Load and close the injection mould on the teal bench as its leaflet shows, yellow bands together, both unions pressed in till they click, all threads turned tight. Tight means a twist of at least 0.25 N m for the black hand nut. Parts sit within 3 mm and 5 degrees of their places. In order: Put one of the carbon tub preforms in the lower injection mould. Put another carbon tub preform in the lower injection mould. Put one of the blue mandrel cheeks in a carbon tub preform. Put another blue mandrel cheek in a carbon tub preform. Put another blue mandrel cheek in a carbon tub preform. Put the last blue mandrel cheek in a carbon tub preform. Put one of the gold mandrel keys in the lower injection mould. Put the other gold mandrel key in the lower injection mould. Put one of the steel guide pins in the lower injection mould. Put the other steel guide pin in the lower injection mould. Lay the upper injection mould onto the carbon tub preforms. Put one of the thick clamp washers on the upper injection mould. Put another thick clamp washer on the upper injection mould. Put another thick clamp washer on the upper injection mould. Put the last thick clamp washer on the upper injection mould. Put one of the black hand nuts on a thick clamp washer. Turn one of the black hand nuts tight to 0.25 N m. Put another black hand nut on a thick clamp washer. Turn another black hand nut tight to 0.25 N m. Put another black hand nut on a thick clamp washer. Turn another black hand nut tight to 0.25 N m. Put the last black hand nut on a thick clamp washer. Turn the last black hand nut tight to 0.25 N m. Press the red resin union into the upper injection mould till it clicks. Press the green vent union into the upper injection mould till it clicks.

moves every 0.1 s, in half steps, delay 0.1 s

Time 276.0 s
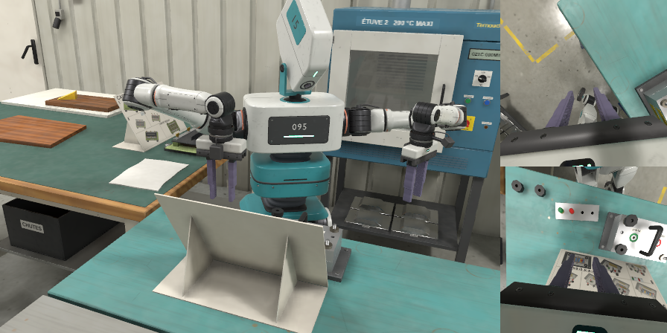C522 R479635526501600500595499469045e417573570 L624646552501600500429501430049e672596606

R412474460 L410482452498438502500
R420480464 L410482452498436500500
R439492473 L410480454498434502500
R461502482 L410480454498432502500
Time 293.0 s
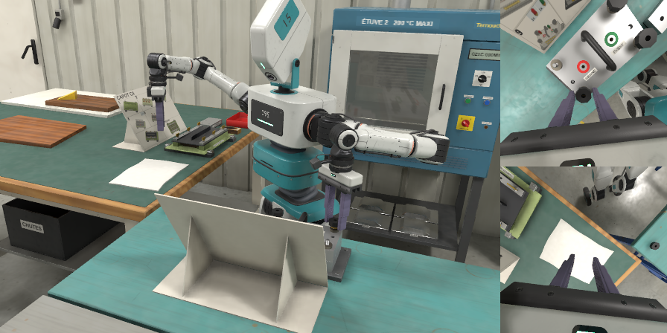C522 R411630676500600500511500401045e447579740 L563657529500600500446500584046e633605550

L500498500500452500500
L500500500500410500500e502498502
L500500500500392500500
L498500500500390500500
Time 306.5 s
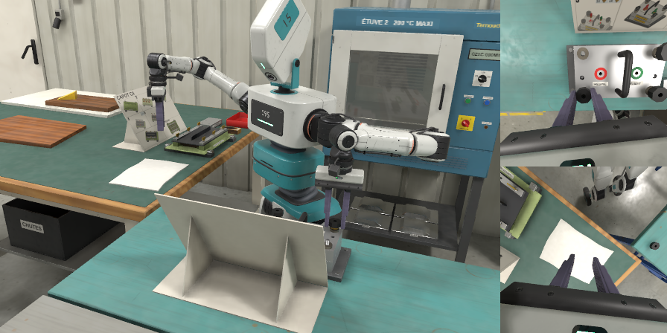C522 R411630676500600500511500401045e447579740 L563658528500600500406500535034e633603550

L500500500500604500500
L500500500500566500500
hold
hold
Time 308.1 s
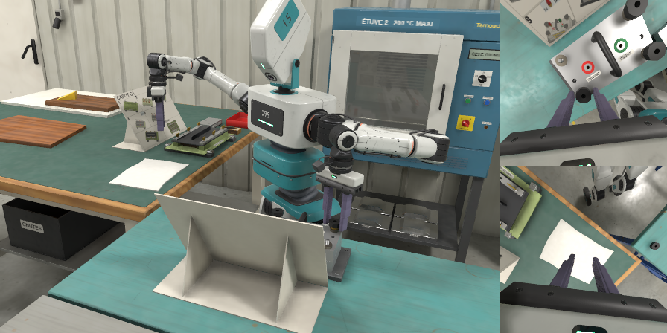C522 R411630676500600500511500401045e447579740 L563658528500600500425500566046e633604550

L500500500500388500500e502492502
L500500500500388502500
L500500500500388502500e502496504
L500498502502388500500
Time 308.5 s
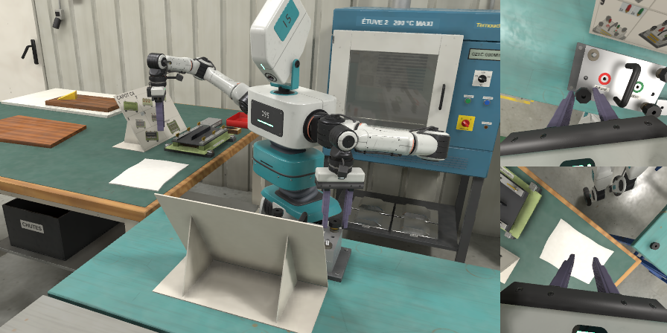C522 R411630676500600500511500401045e447579740 L563658528500600499401500488046e634602551

L498500500502388500500
L500500500500388500500e500492502
L500500500500388500500
L500500500500388500500e502494502
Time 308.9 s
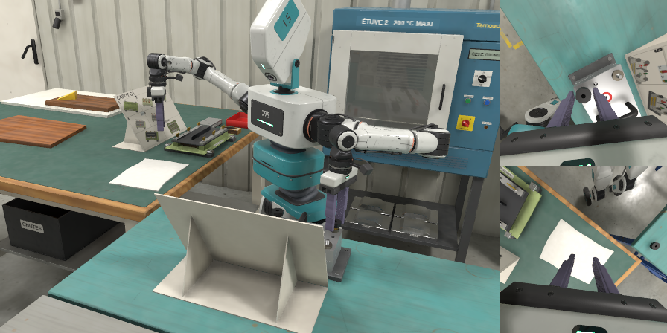C522 R411630676500600500511500401045e447579740 L563658529500600500443500418046e634600551

L500500500500388500500
L500500500500388500500
L500500500500388500500e504494504
L500500500498388500500
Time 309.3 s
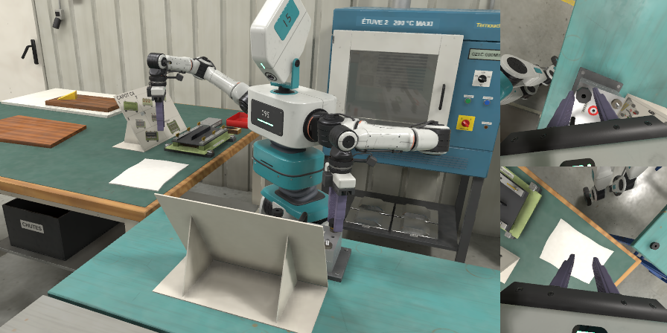C522 R411630676500600500511500401045e447579740 L563658529500600500524500403046e634598551

L500500500500388500500
L500500500500388500500e504492504
L500500500500388500500
L500500500500388500500
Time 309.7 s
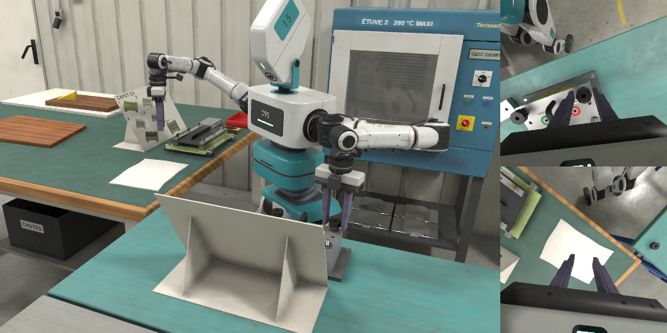C522 R411630676500600500511500401045e447579740 L563658529500600500589500453046e634596552

L500500500500388500500e502488504
L500500500500390500500
L500500500500390500500e500492502
L500500500500388500500
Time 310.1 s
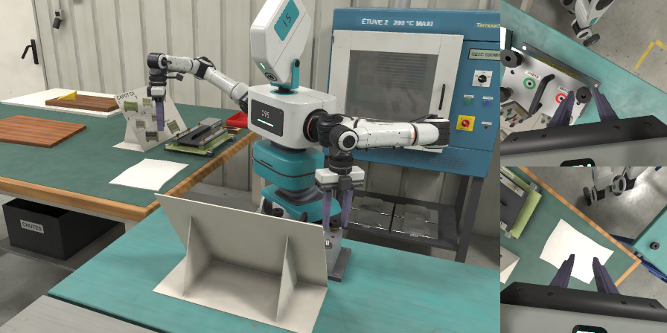C522 R411630676500600500511500401045e447579740 L563658528500600500594500535046e634594553

L500500500500388500500
L500500500500388500500e498488502
L500500500500396500500
L500500500500434500500
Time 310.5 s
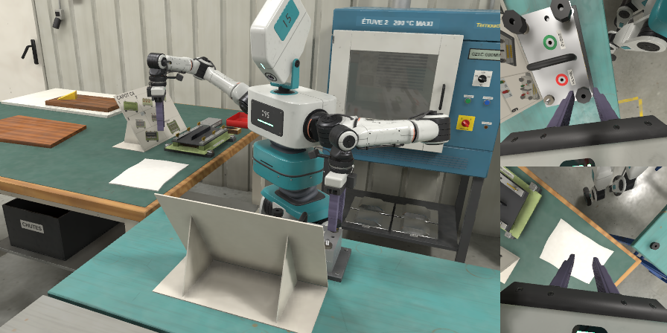C522 R411630676500600500511500401045e447579740 L563658529500600500537500593046e634591553

hold
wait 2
L500500500500500500476
hold
hold
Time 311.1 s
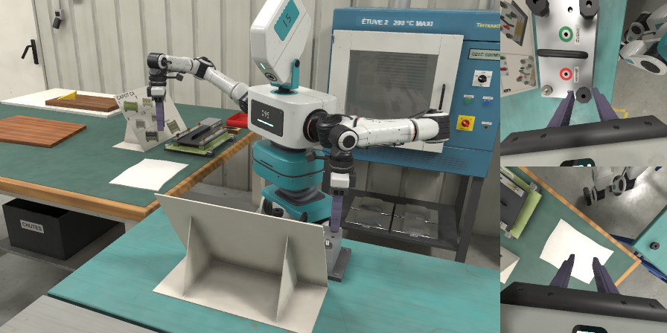C522 R411630676500600500511500401045e447579740 L563658529500600500518500598046e634590553

hold
hold
hold
L500500500500526500500
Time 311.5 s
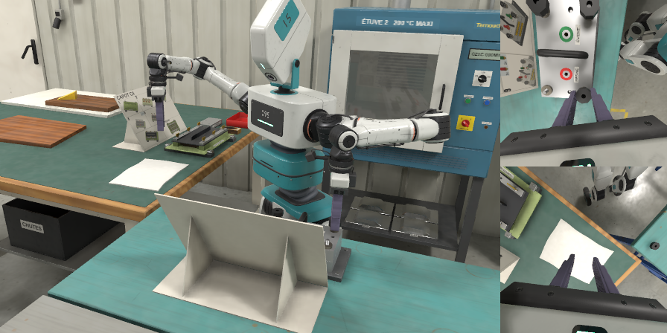C522 R411630676500600500511500401045e447579740 L563658528500600500518500598034e634590553

L500500500500570500500e500514496
L500500500500602500500
L500500500500610500500
L500500500500612500500e500516496
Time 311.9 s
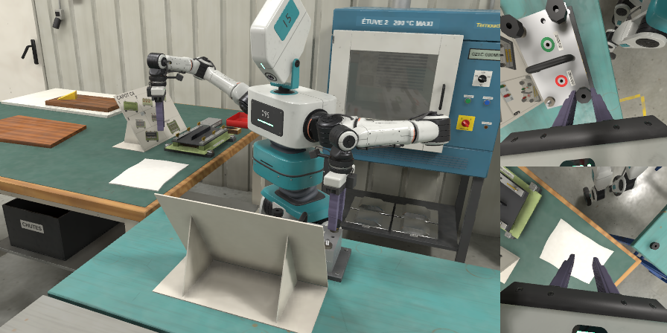C522 R411630676500600500511500401045e447579740 L563658528500600500559500581034e634592553

L500500500500612500500
L500500500500612500500
L500500500500612500500e498512496
L500500500500612500500
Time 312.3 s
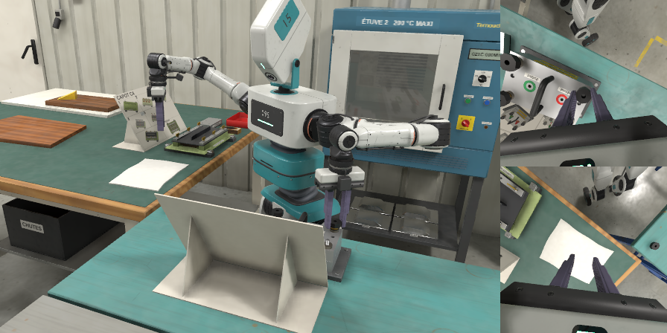C522 R411630676500600500511500401045e447579740 L563658528500600500600500510034e634594552

L500500500500612500500
L500500500500612500500e502514498
L500500500500612500500
L500500500500612500500
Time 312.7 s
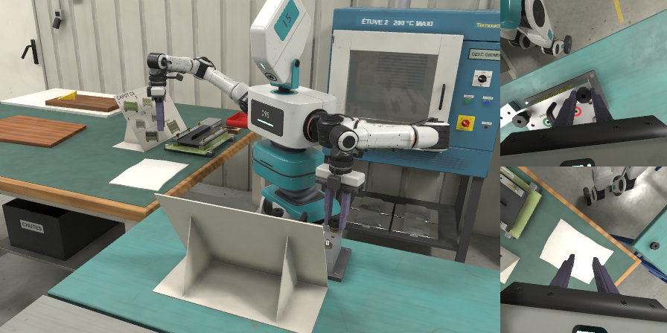C522 R411630676500600500511500401045e447579740 L563658528500600500573500432034e634597552

L500500500500612500500e502512498
L500500500500612500500
L500500500500614500500
L500500500500612500500e500510498
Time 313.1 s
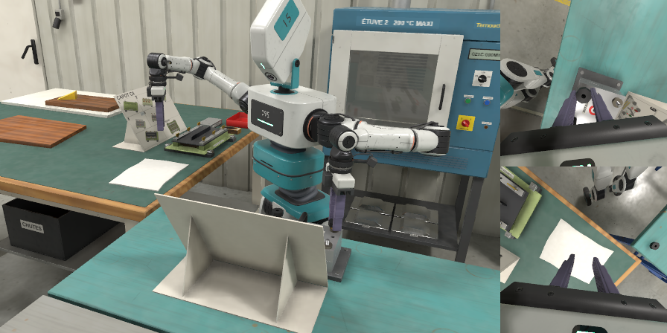C522 R411630676500600500511500401045e447579740 L563658528500600500498500400034e634599551

L500500500500612500500
L500500500500612500500e500510498
L500500500500612500500
L500500500500612500500e500512498
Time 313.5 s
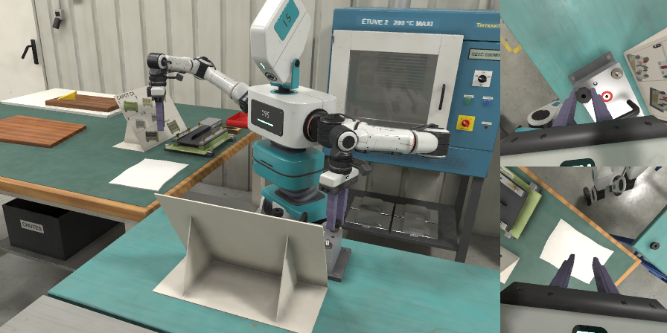C522 R411630676500600500511500401045e447579740 L563658528500600500423500436034e634601551

L500500500500612500500
L500500500500612500500
L500500500500612500500e500510498
L500500500500612500500
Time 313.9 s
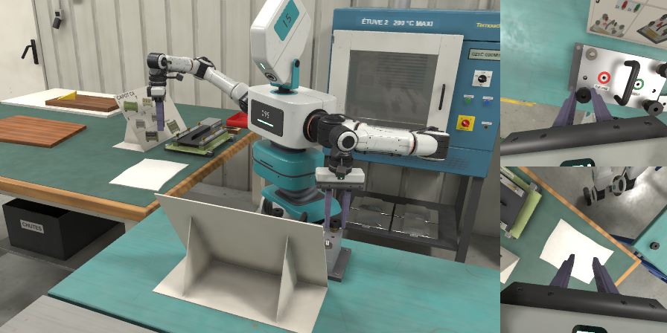C522 R411630676500600500511500401045e447579740 L563659528500600500401500515034e634602550

L500500500500612500500
L500500500500588500500e500508498
L500500500500542500500
hold
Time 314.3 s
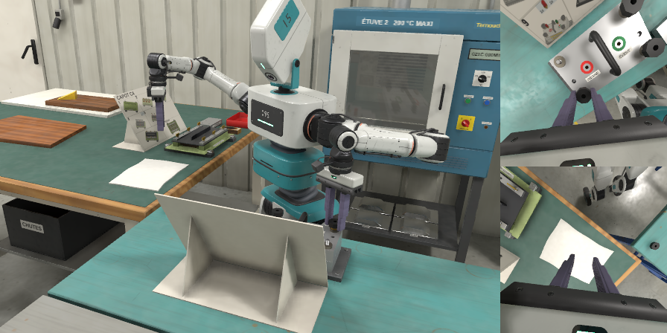C522 R411630676500600500511500401045e447579740 L563659528500600500440500580034e633604550

hold
L500500500500500500512
hold
hold
hold
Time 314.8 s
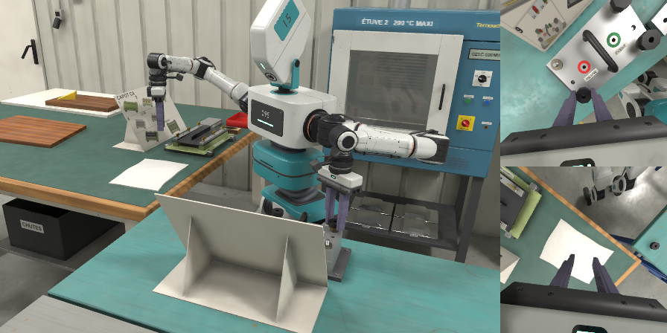C522 R411630676500600500511500401045e447579740 L563659528500600500443500582035e633605550

hold
hold
L500500500500492500500
L500500500500452500500
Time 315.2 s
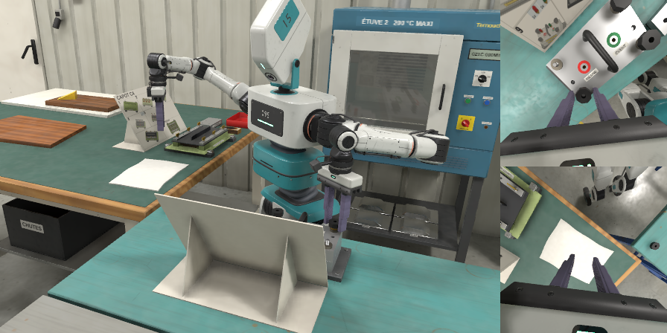C522 R411630676500600500511500401045e447579740 L563659528500600500443500582046e633605550

L500500500500410500500
L500500500500392500500e500496500
L500500500500388502500
L500500500500386502500
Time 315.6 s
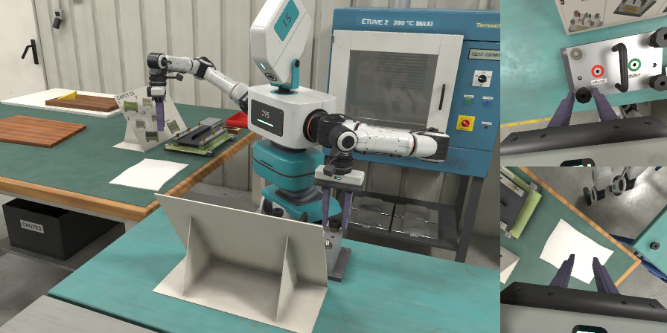C522 R411630676500600500511500401045e447579740 L563659528500600500405500530046e633603550

L500500502500386500500e502492502
L500500500502386500500
L500500500502388500500e500494500
L500500500500388500500
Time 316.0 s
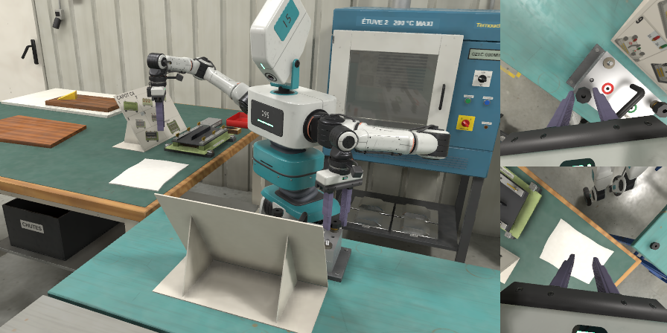C522 R411630676500600500511500401045e447579740 L563659528500600500415500447046e634601551

L500500500500386500500e502496502
L500500500500386500500
L498500500500386500500
L500500500500386500500e500490502
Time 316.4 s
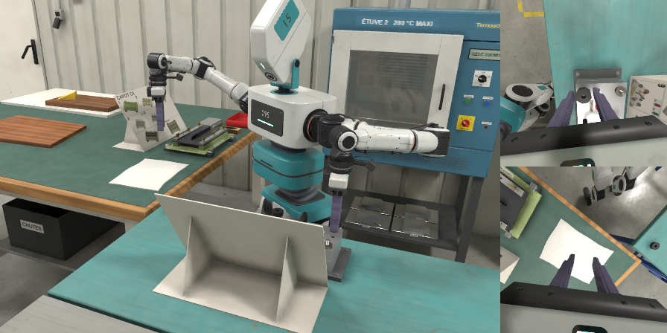C522 R411630676500600500511500401045e447579740 L563659528500600500484500401046e634600551

L500500500500388500500
L500500500500388502500
L500500500500386500500e504494504
L500500500500386500500
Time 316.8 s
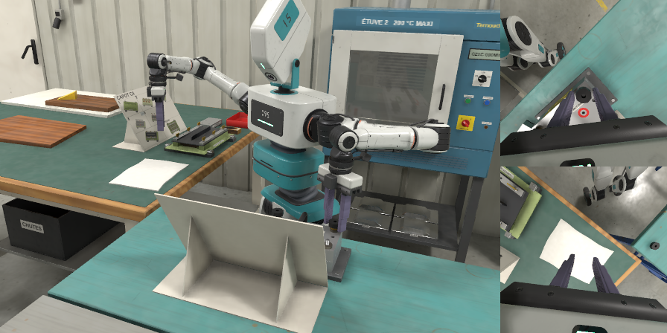C522 R411630676500600500511500401045e447579740 L563659529500600500564500423046e634597552

L500500500500386500500
L500500500500388500500e498488502
L500498500500388500500
L500500500500386500500e500492502
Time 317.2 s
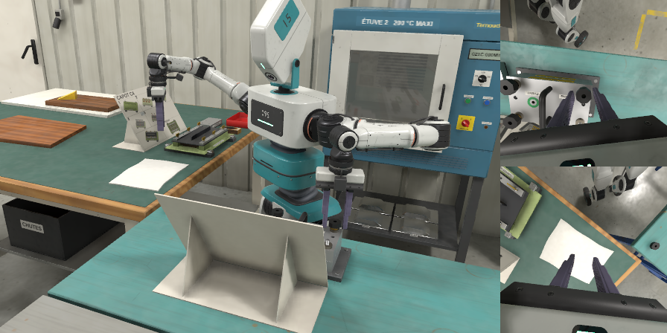C522 R411630676500600500511500401045e447579740 L563659528500600500600500498046e634595552

L500500500500394500500
L500500500500434500500
hold
hold
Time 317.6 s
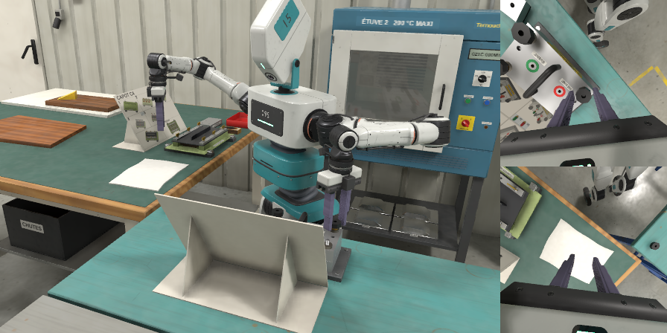C522 R411630676500600500511500401045e447579740 L563658528500600500583500557046e634593553

L500500500500500500500
hold
hold
L500500500500500500476
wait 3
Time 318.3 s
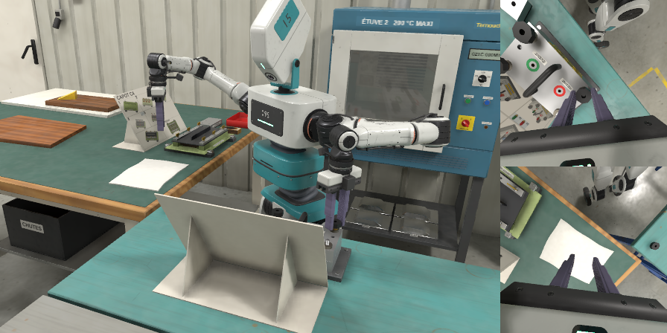C522 R411630676500600500511500401045e447579740 L563658528500600500582500557035e634593553

L500500500500508500500
L500500500500544500500
L500500500500582500500e498512496
L500500500500598500500
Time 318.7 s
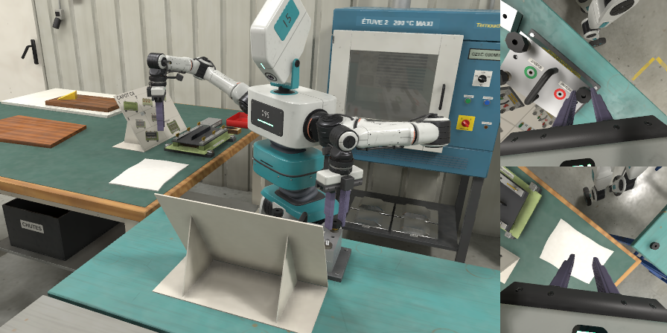C522 R411630676500600500511500401045e447579740 L563658528500600500593500537034e634593553

L500500500500600500500
L500500500500602500500e502512498
L500500500500602500500
L500500500500602500500
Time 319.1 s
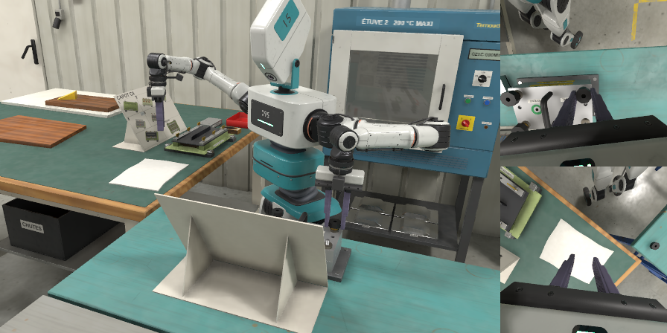C522 R411630676500600500511500401045e447579740 L563659528500600500593500462034e634596552

L500500500500602500500e498510496
L500500500498602500500
L500500500498602500500e500514498
L500500500498602500500
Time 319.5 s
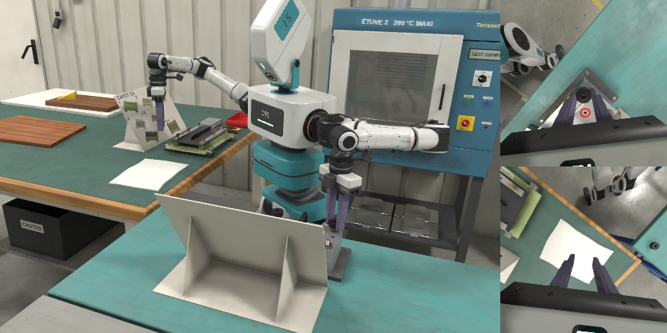C522 R411630676500600500511500401045e447579740 L563659528500600500540500409034e634597552

L500500500498602500500
L500500500498602500500e498510498
L500500500500602500500
L500500500500602500500
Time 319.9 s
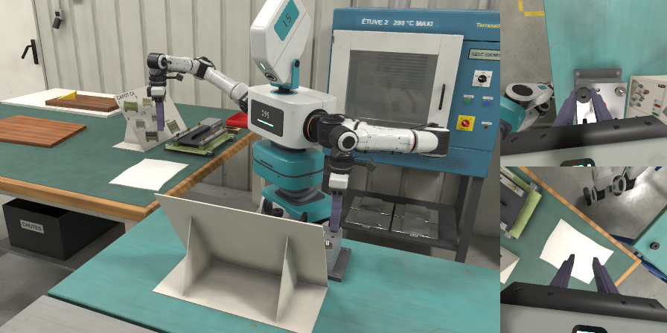C522 R411630676500600500511500401045e447579740 L563659528500600500465500406034e634600551

L500500500498600500500e502510500
L500500500500586502500
L500500500500570502500
L500500500500562500500
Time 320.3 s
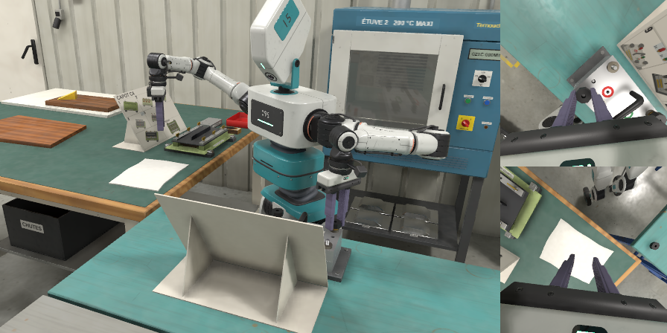C522 R411630676500600500511500401045e447579740 L563659528500600500414500449034e634601551

L500500500498556500500
L500500500498536500500
L500500500500516500500
hold
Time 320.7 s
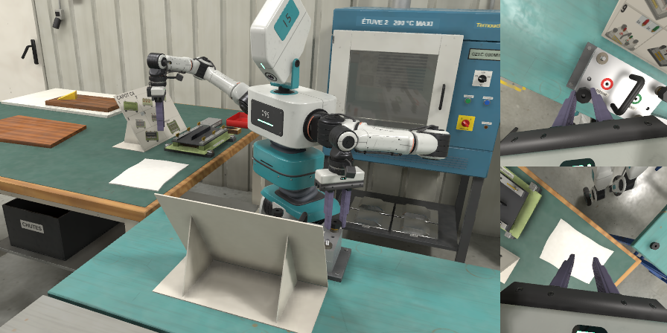C522 R411630676500600500511500401045e447579740 L563659528500600500403500477035e634601551

hold
L500500502500506500515
hold
hold
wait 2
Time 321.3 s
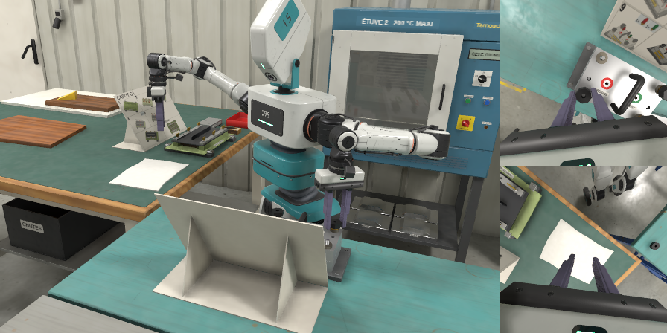C522 R411630676500600500511500401045e447579740 L563659529500600500402500478049e634601551

hold
L500498498
L500486498
L498470500
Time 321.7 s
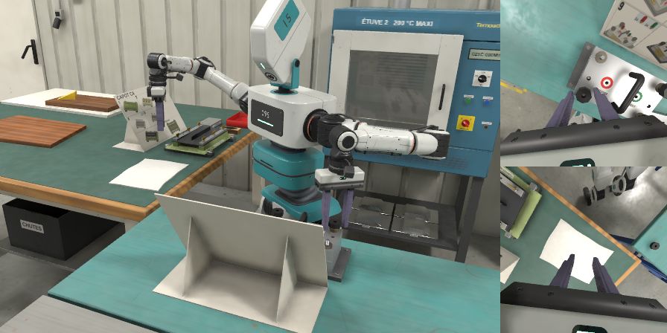C522 R411630676500600500511500401045e447579740 L563659529500600500402500480050e634601551

L492450504500498500500
L484440509500496500500e483478477
L455446522500494500500e470462458
L428458537502494500500e441472429
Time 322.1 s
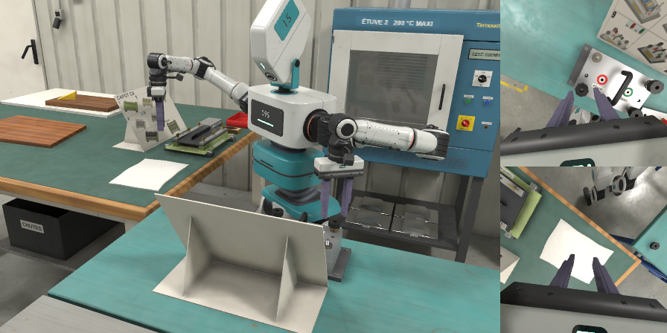C522 R411630676500600500511500401045e447579740 L561649529500600499402500478050e632600548

L410480544502492500500
L406502545502490500500
L404514547502490500500
L404516545500490502500
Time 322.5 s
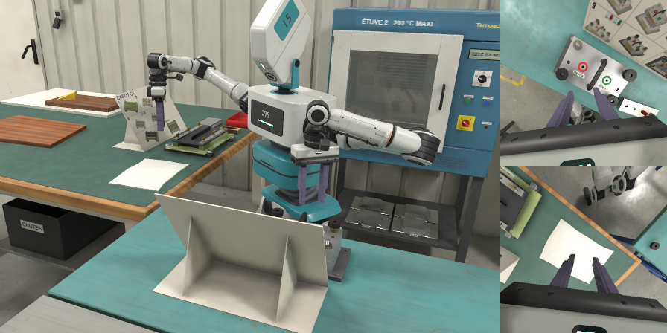C522 R411630676500600500511500401045e447579740 L543644538500600500404500472050e614599529

L406516545500488502500e361542439
L406518547502488500500e364528457
L406518547502488502500e373504476
L406518547500488502500e385488486
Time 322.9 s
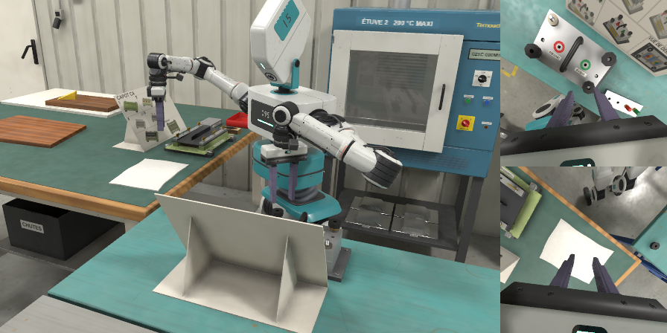C522 R411630676500600500511500401045e447579740 L523647548501600500407501464050e583608515

L406516545500488502500e392474495
Re500500500 L406516545500486502500e400466503
L406518545500486502500e401478511
L404518545502488502500e399492521
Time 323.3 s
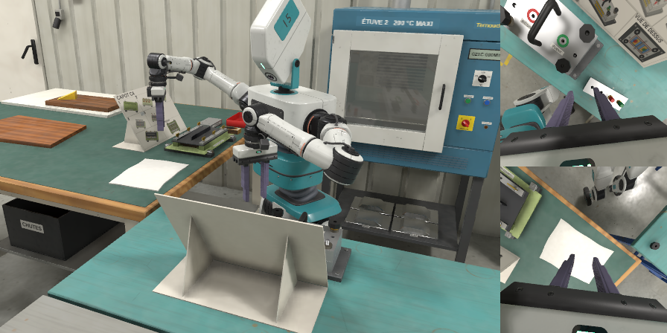C522 R411630676500600500511500401045e447579740 L502651558501600500411501455050e558604514

L404518545502488502500
L404518545502486504500
L406518545500486504500
L406518543500488502500
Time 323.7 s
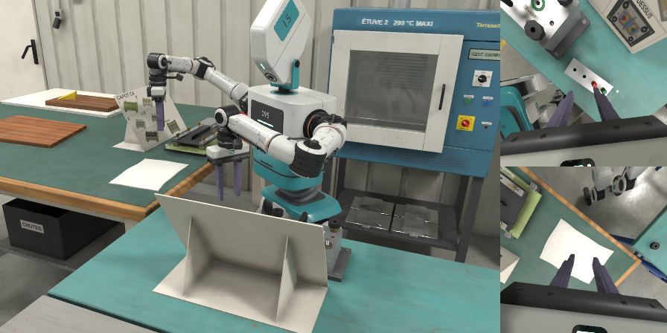C522 R411630676500600500511500401045e447579740 L481655569501600500415501447050e536603520

L404518545502488502500
L404518545502488502500
L406518543500488504500
L406520543500490504500
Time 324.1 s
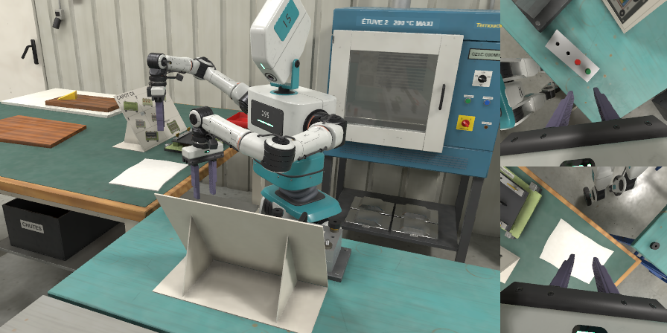C522 R411630676500600500511500401045e447579740 L461659579502600500421501439050e517604531

L406526543502492502500
L408530544502492502500
L416538538500492504500
L433546529500494504500
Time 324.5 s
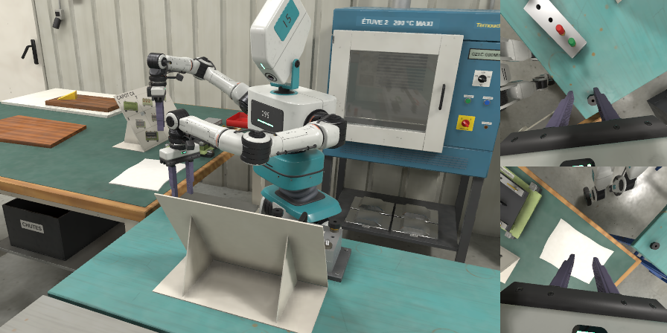C522 R411630676500600500511500401045e447579740 L441664589501600500425501434050e503605548

L457544516502496504500
L478538505
L490522500
L496508500500500502500
